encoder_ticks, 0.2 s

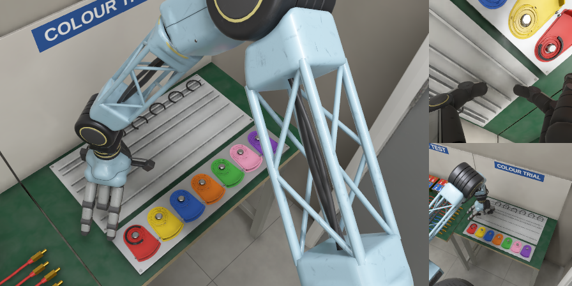R joints 21 55 31 105 -48 32 -94, 706 43 36, 2 4 -100, -70 71 1, 48, tips 0 -37 158, 30 124 157, 0 35 160, -30 124 157. Torso joints 599. Camera 186 172 951, 44 -38 -81, -58 -81 6
2284,2677,2400,3247,1505,2406,981,48,0,-37,158,30,124,157,0,35,160,-30,124,157,599

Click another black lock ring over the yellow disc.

2276,2700,2397,3181,1530,2430,1046,48,0,-37,158,30,124,157,0,35,160,-30,124,157,599
